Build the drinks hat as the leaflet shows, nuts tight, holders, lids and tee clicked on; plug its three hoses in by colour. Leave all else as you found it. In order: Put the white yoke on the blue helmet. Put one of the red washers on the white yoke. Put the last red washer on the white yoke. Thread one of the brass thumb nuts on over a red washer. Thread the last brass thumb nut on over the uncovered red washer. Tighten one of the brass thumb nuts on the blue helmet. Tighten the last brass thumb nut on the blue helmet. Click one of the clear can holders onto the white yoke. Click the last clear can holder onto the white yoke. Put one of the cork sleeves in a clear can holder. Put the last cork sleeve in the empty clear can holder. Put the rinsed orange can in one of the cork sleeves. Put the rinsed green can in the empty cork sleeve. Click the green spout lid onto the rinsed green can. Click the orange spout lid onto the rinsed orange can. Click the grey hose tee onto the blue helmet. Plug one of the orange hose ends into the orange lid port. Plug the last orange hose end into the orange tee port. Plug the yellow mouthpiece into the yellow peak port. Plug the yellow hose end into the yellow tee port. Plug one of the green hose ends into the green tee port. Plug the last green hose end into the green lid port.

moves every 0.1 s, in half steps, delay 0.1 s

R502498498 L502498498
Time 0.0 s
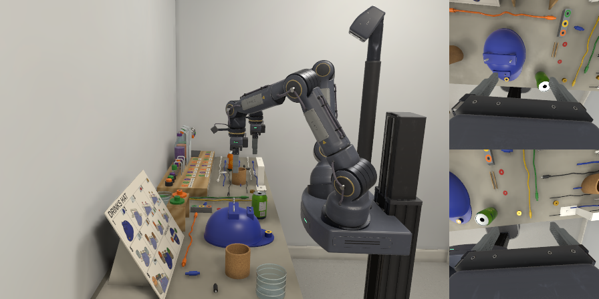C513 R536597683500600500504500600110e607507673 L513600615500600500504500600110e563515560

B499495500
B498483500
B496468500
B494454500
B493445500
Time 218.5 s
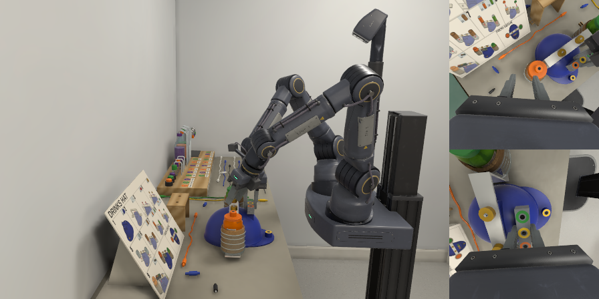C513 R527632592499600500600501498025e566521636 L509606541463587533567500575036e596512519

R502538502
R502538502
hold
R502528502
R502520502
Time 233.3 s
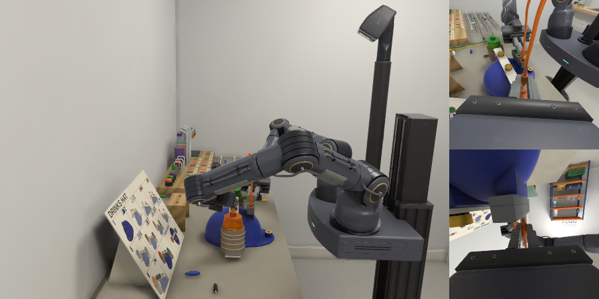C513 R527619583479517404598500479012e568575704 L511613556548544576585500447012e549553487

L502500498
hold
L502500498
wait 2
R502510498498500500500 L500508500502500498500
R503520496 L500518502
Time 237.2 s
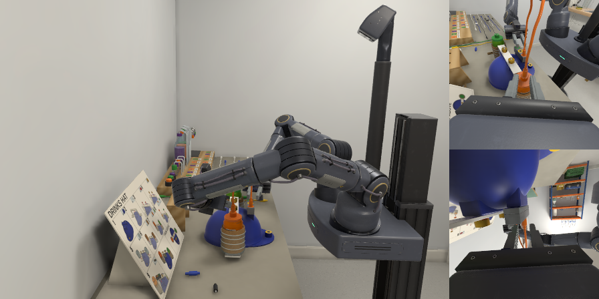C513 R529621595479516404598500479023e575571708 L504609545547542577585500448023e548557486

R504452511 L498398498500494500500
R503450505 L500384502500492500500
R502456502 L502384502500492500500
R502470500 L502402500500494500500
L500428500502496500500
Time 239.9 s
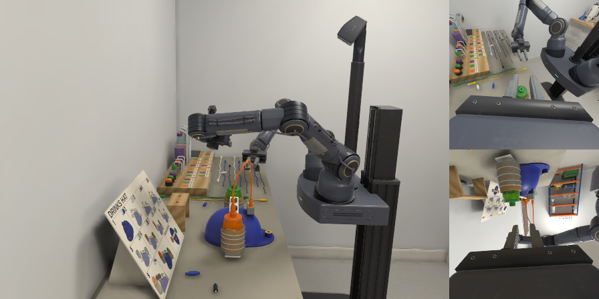C513 R531610665479516403598500479023e582557777 L504575613541542581589500455023e557541559

B501467500
B500478500
B500489500
hold
hold
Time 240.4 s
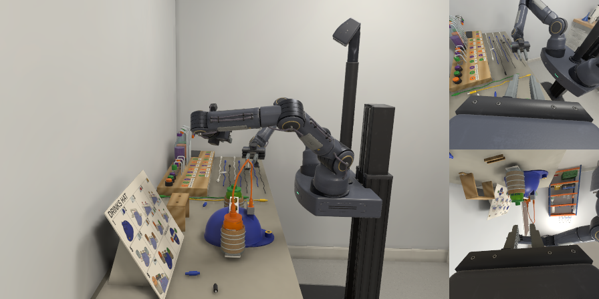C513 R531610684479516403598500479023e582557793 L504575631541542581589500455023e558541575

hold
hold
R508510501506488499500 L489516518498486502500
R512520498514472498500 L472534534493472503500
R516532499522458500500 L456554550489458504500
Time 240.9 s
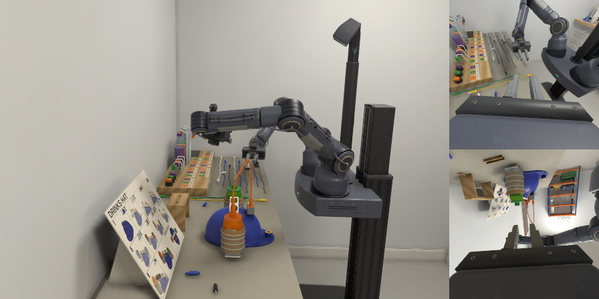C513 R532611683482518403598500482023e581556792 L503576632538543582591500458023e558541574

R522542501530446501500 L442566562485446504500
R525548506534440503500 L436576571483438503500
R525550506534438505500 L434578571484436501500
R525550508533438509500 L434578571484434499500
R523550510532436515503 L432580570482432497503
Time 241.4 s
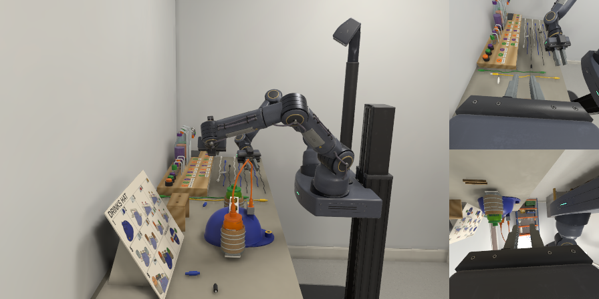C513 R536620684521539410597500523023e565545775 L490592646502553585600500497023e560536577

R520550513531436519500 L432580568482432497500
R518550513529436521500e450506435 L435580567485434496500
R514548512525436524500 L437580565485434494500
R512548512520438525500 L439580563485436490500
R512548514518438529500 L441580566488434488500
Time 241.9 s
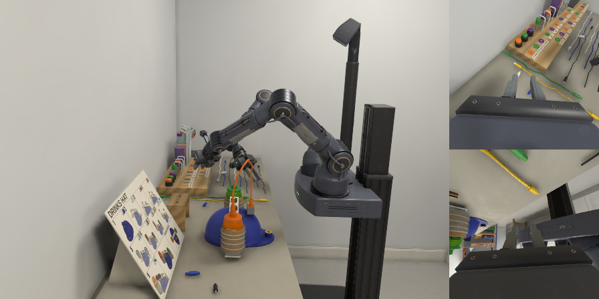C513 R541635687556567452565500576026e552545758 L470615665457566562582499558026e552534594

R510546514515438531500 L441578564488434488500
R506542511511444530500 L446572560490438488500
R505538507508448528500 L448566561492440489500e515570735
R503526505505464521500 L464544545493456493500e515566658
L486516522e507534560
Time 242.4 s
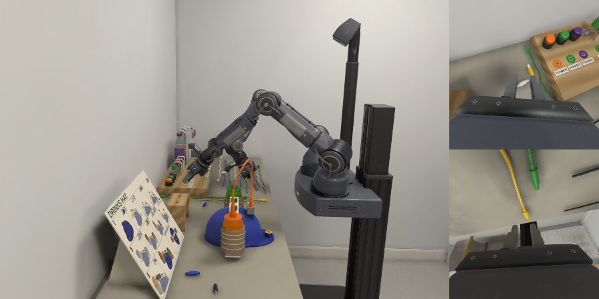C513 R543647690551585491517501599026e546544743 L455636680441577526538499592026e547540648

L498500500e496508499
R503498496500500500500 Le490502484
R502498498 Le489500482
Le489500480
Le489502480
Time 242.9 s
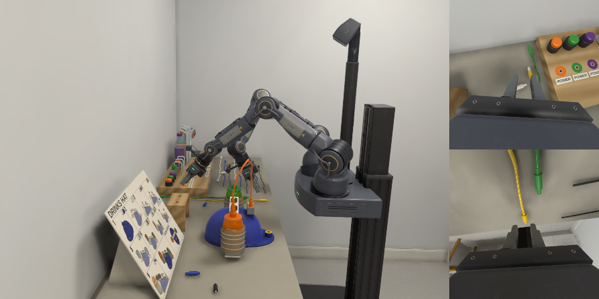C513 R543648690548588495510500600026e546543742 L453638683440577519530500595026e547543653

Le489504482
R502504500501494504500 L488518514501484496500e492534525
R502512500500482510500 L468544533497462491500e493584580
R502512502501482508500 L466554545498456489500
L473544542499464492500
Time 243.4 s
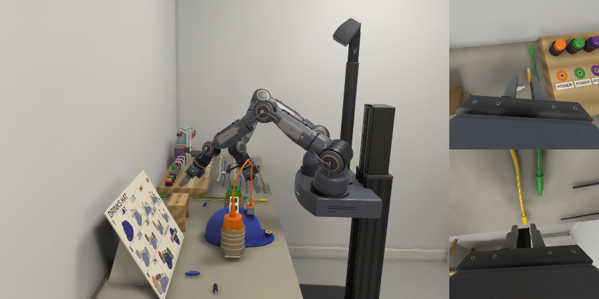C513 R543649690545589498505500600026e546543741 L450642686440579511519500598026e545550657

L486524522501478496500
hold
L502498500500498500500
hold
hold
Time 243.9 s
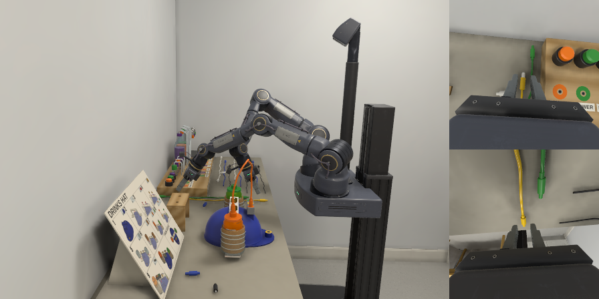C513 R543650691544590500501500600026e546543740 L446648692443582500500500600026e545564666

hold
hold
hold
L503498496
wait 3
R511516498500500502500 L502516498
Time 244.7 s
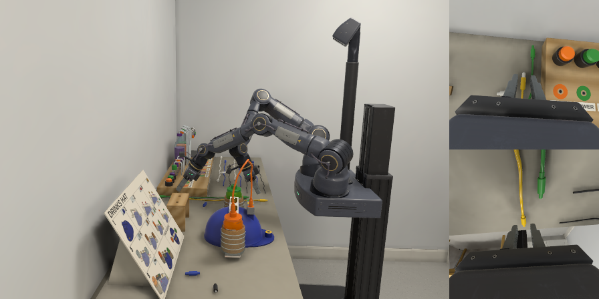C513 R543650691544590500501500600026e546543740 L446648691443582500501500600026e544564666

R519532497 L502534498
R523540496 L502544498
R521538497 L502540498
R519532497 L504536499
R512520500 L502524498
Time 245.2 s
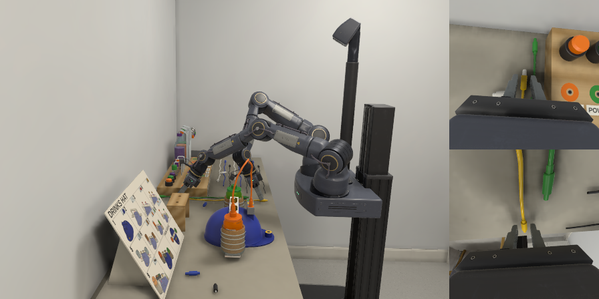C513 R547658690544590500501500600026e544546738 L446658691443582500501500600026e543569666

R506510499
L502502498
hold
R502498500500502500474 L502498498500500500474
hold
hold
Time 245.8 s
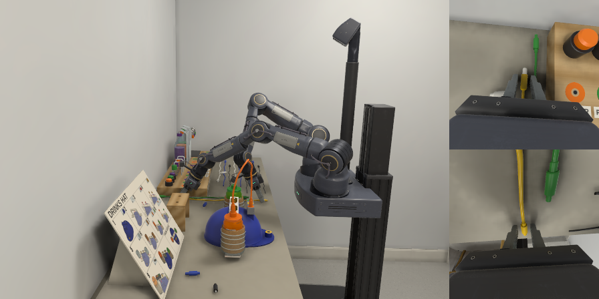C513 R548660690544590499501500600026e543548738 L446660691443582500501500600026e543572667

hold
hold
hold
hold
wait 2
R500474498e509488509 L504474499
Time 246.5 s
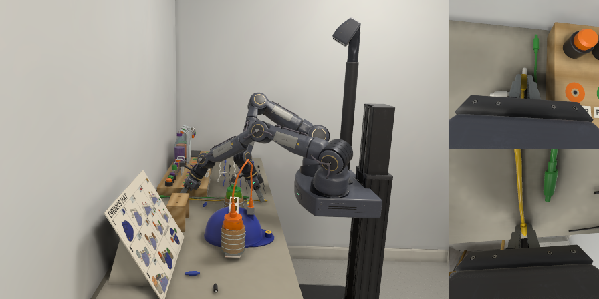C513 R548660690544590499502500600012e543548738 L446660691443582500501500600012e543572667

R498446498e520470513 L504446499
R498424500e530456515 L506420501
R498416498500498502500e536452514 L511414498
R498422500e535456512 L516422488500498498500
R502436500501496504500e531462509 L526434478501496496500
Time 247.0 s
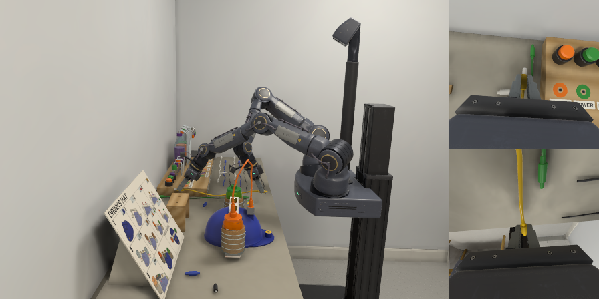C513 R548647690543590499501500600012e549539741 L447646691442582500501500600012e545561666

R504450501501492506500 L540450464499494492500
R506456503500490510500 L555454448500490490500
R510456504500488512500 L569456434500486486500
R512452504499484516500 L581452424501484484500
R510450504499484516500 L586450418501484482500
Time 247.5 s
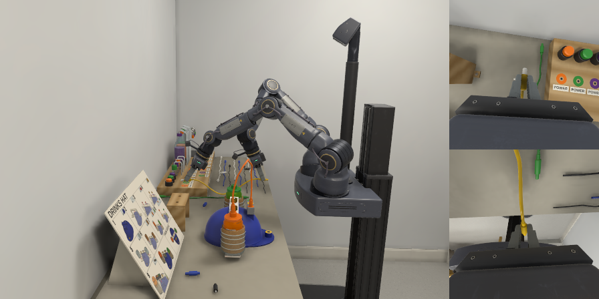C513 R548633691537593502494500600012e558529743 L458632681449586497494500600012e553542661

R510450504499484516500 L588450419501484482500
R509452506497484516500 L586452418503484482500
R510450504497484516500 L588450419503484482500
R508452503497482518500 L588452417503482482500
R504456499495482517500 L590456417503482482500
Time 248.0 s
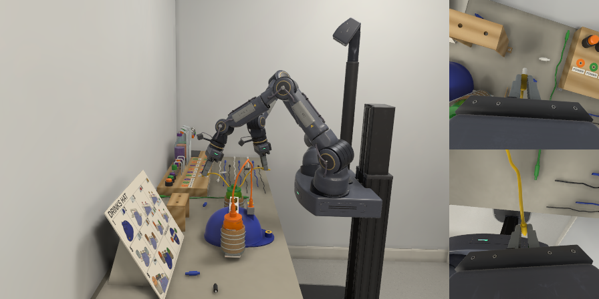C513 R551620693522597505480500598012e571519745 L480620661463592493480499598012e566522648

R495462493495482519500 L590464417505480481500
R488468486495480519500 L595472414505478479500
R477478476493476521500 L597482414508476477500
R468486471490474523500 L599490414508476475500
R461492465488474524500 L596500416510474475500
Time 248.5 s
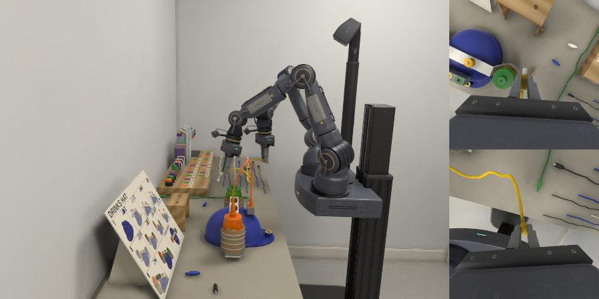C513 R548611690504600502462500592012e581514747 L505612639480598493462499593012e579509631

R458498461486474524500 L596506418512474476500
R455502454486472526500e480512501 L600510419514472474500
R454504448484472526500e476514498 L600512421516470474500
R457504437482472523500e471514491 L598514431516470474500
R462502423480470523500e466514484 L599516437518470475500
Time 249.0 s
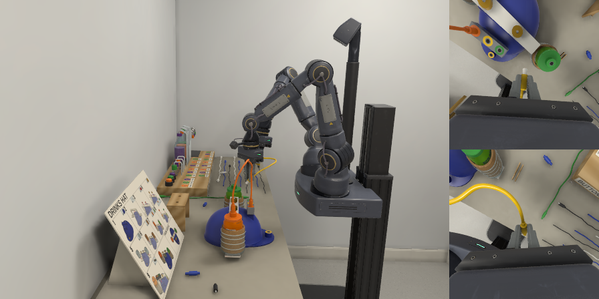C513 R537611679484598488441500580012e578515747 L530613619503600503441499581012e589506613

R472502406478470523500e459514475 L595518448520470477500
R480502394476470523500e457516465 L590520458522470479500
R489502381476470523500e453518452 L586522471524470479500
R493502375476472521500 L578524482523472481500
R498502372475470516500 L571526487523472481500
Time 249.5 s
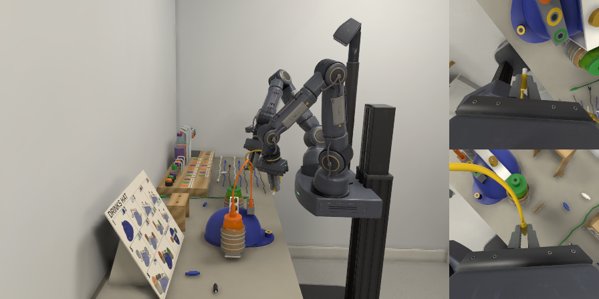C513 R530612654471589464421500562012e568519739 L554619606519595525421499562012e596506601

R500502374475472514500 L561526487523472483500
R498504382473472514500 L545530487525472486500
R499506391473472514500 L525534484524472488500
R497508402474474512500e471528441 L501540480524474490500
R498510411474474510500e461542453 L481542479524474490500
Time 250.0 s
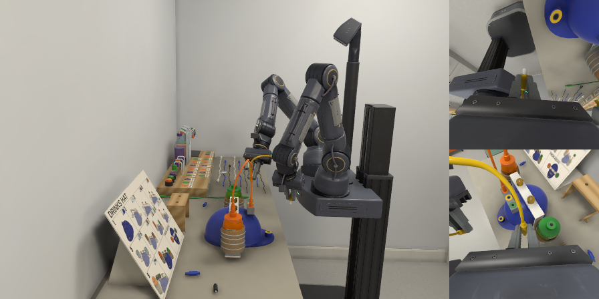C513 R529613622473574438408499539012e558525721 L567627602522583551408500539012e585510598

R497512415472472508500e437574478 L459550475528472492500
R496512420471472505500e423600498 L442554472527472494500
R493514428471474505500 L428556470527472494500
R492514434473474506500 L424554470525474496500
R494510448477478504500 L435544475520478499500
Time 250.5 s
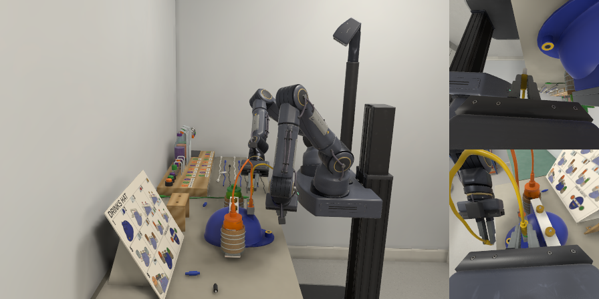C513 R529617601486557419402500518012e543544715 L558639596514569572402500518012e559531586

R499506465484484501500 L456530483514484500500
R503502484 L477514492508490501500
hold
hold
R500498502
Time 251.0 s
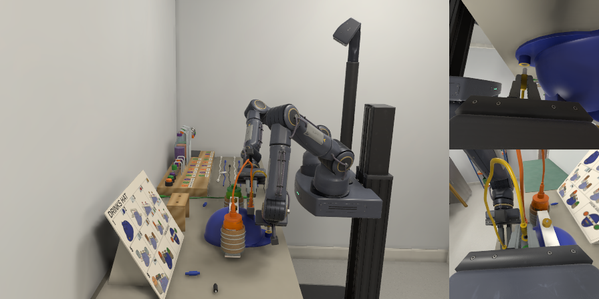C513 R528619591497544410400500503012e539554711 L545647591503557582400499504012e553544578

hold
hold
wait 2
R504498503 L501498504
hold
L501498504
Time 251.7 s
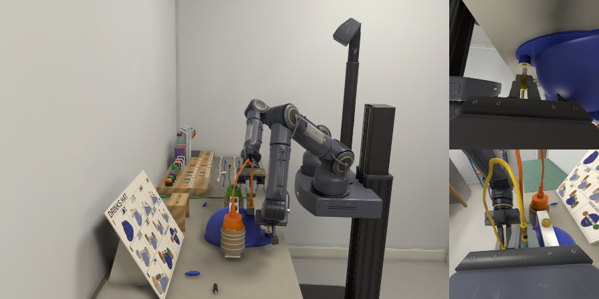C513 R527619591497544410400500503012e539554711 L545647591503557582400500504012e553544578

hold
hold
hold
R501506504494500501500 L504508503500500498500
R501510508491500503500 L503516505
R499516508492500501500 L503518505
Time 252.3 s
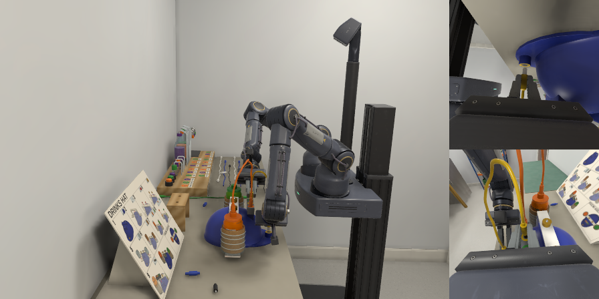C513 R528620591497542410400500504012e537556712 L545648591503557582400500504012e552544578

R502514502 L504516503
R502518500 L504514501
R502522502 L502518502
R502528502 L500518502
R502530502 L502518502
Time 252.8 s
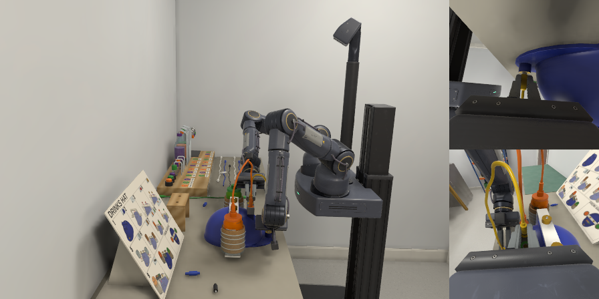C513 R527623592497539408400499503012e534568717 L545652592503557582400500504012e551548577

R502536502 L502520502
R502542500 L502520502
R502540502 L502522502
L502520502
R502528502 L502516502
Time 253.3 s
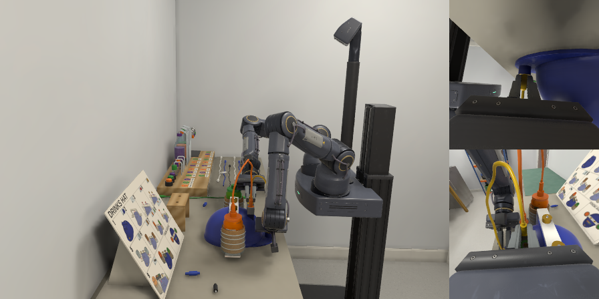C513 R527624592497536407400499503012e532574719 L545653592503555584400500504012e550551575

R502518502 L502510502
R502510502 L502504502
R502502502 L502500502
R502500502
hold
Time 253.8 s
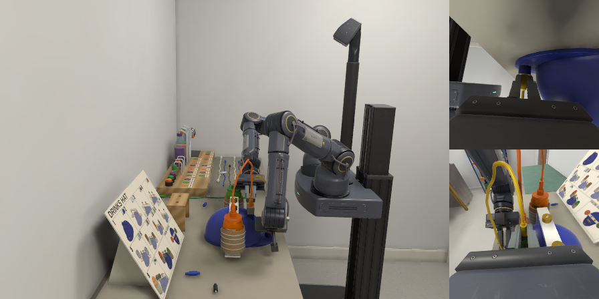C513 R527624591497539408400500503012e533570717 L545653592503556583400501504012e550550576

hold
L502498502500500500500
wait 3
R501500504502500500511 L502498502500500500511
hold
hold
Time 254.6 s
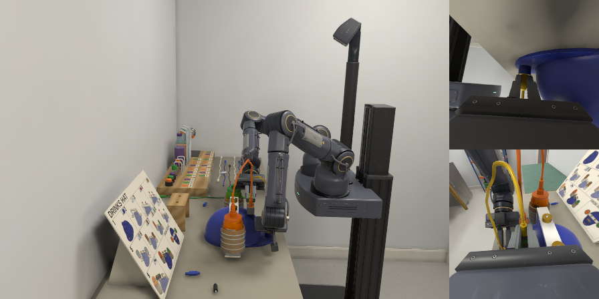C513 R527624591497540408400500503012e534568716 L545653592503556583400501504012e550550576

hold
hold
hold
R503496507 L501494492
R504490523 L500482474498500500500
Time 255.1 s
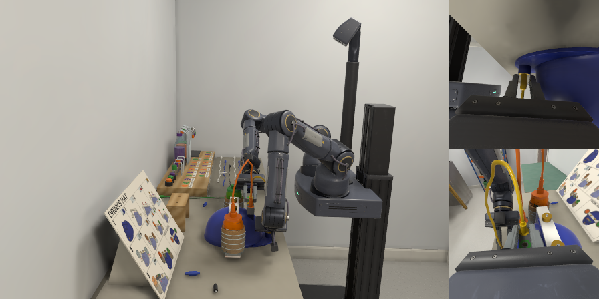C513 R527625592497541409400500503023e534567716 L545653592503556583400501504023e550549576

R504480541 L501468456
R506474554 L504460450
R506470554 L511458455
R506468541 L523456469
R505464529 L541450482
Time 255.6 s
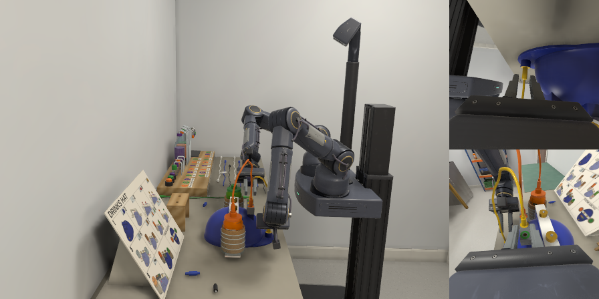C513 R527620601497541409400499503023e535561725 L546646582504557582400501504023e554546574

R506464515 L564442494
R503468507 L582432497
R502482502 L591424498
L595420501500502500500e564434518
L593420503500502500500e565438523
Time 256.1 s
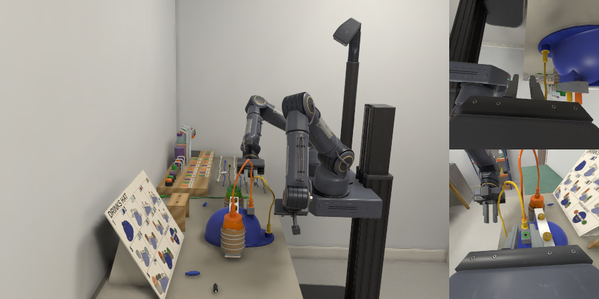C513 R528612605497541409400500503023e540550727 L562630579503557582400501503023e566532575

L581426501
L561440500
L540448500
L514448502
L489440502
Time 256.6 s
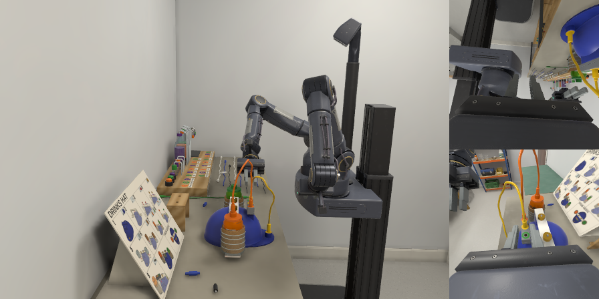C513 R528612605497541409400500503023e540550726 L580613579503557582400501504023e582519581

L465432503
L453432505
L455444505
L467462505
L484480501
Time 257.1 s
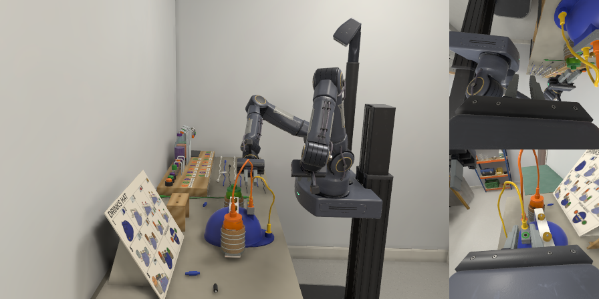C513 R528612605497541409400500503023e540550726 L572597579504557582400501504023e591512587

hold
R504498503
hold
hold
hold
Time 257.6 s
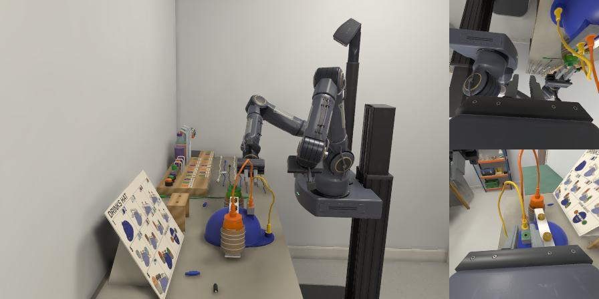C513 R528612605497541409400500503023e540550727 L570595579504557582400501504023e591512587

L504500503
hold
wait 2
B500498500
B500489500
B501475500
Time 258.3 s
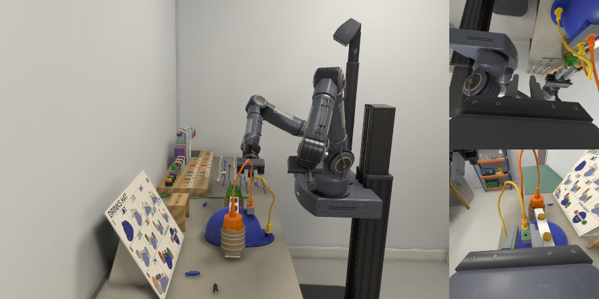C513 R528612605497541409400500503023e540550727 L570595579504557582400501504023e591512587

B502461500
B503449500
B503441500
B503437500
B503438500
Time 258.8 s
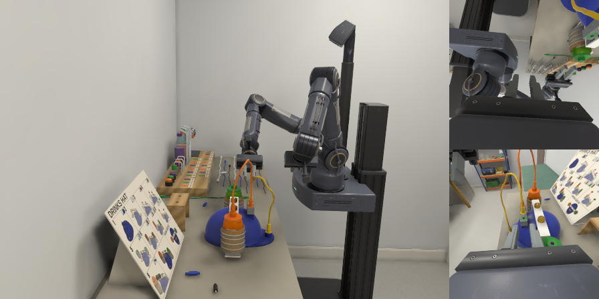C513 R527612627497541409400500503023e540550748 L569595600504557582400501504023e591512608

B502443500
B502451500
B502463500
B501477500
hold
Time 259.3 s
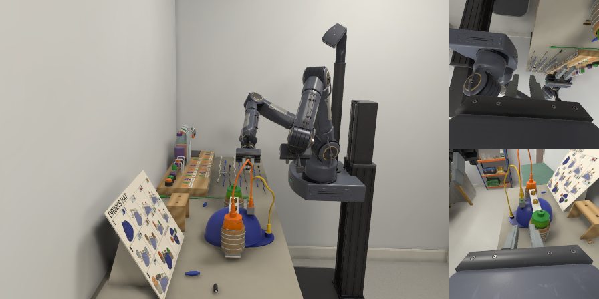C513 R527612654497540409400499503023e540550775 L569595628504557582400501504023e591512636

hold
hold
hold
hold
hold
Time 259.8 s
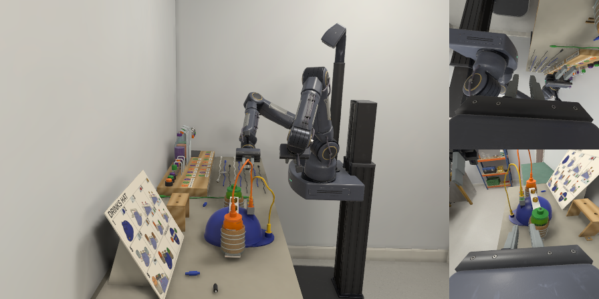C513 R527612656497541409400500503023e540550777 L569595630504557582400501504023e591512638

hold
hold
R498510514510512500500 L477508515498494500500
R494522527523524498500 L451518527498488500500
R489534541535536493500 L425530541498482502500
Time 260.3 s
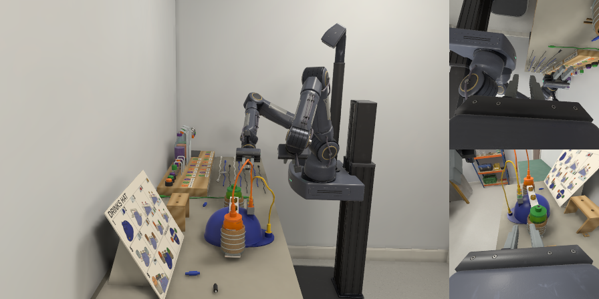C513 R527614658492545411400500509023e539550778 L566596631502557582400501501023e590512638

R486542548542546490500e513470482 L405538550496476501503
R488546553547550485500e520454461 L394542554496472499500
R487548557548552481500 L390542555496472499504
R488548561547554475500 L388544555496470501500
R492550564545554471503 L386546557494470501500
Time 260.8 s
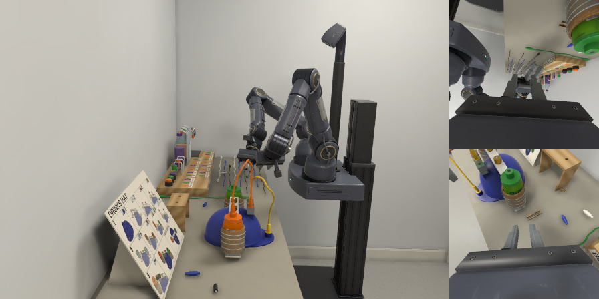C513 R523626670469577444413500549023e543543773 L540607644485559579402501480027e582514640

R496548564542554466500 L388544557494470499500
R498546562538554464500 L388546557494470499500
R500544561533554459500e482536473 L388544555496470499500e442524531
R503544557529552456500e477546482 L388544555496470499503
R505542556526552453500e475552490 L388544555494472499500
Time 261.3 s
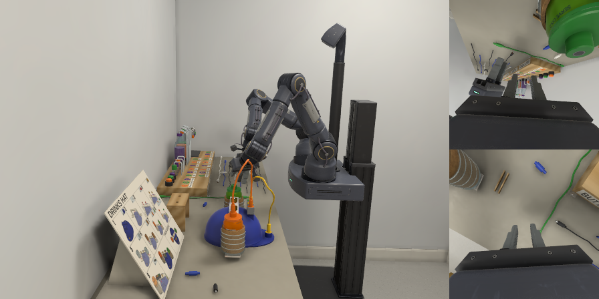C513 R521638686482598488446501584026e543545763 L511619658466563570410501456027e569519645

R506540554522552453500 L388544555494472499505
R506538550516552452500 L388544555496470499500
R505532543509546457500 L390542553496470499506
R505524533506536464500 L391544551496470499500
R504518525504526474500 L388544553496470499500
